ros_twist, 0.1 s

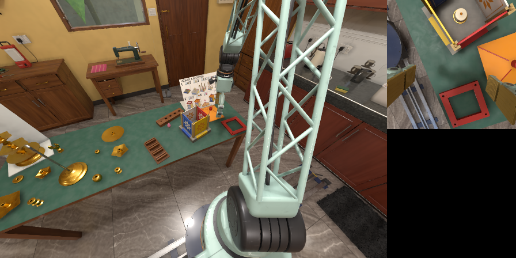R 616 -271 1010, 0 2 -100, 88 -48 -1, 136. Camera 51 177 1585, 60 -28 -75, -42 -91 0

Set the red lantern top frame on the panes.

twist: {linear: {x: -0.019, y: -0.222, z: -0.050}, angular: {x: 0.01, y: 0.01, z: -1.22}}
gripper: {position: 0.176}
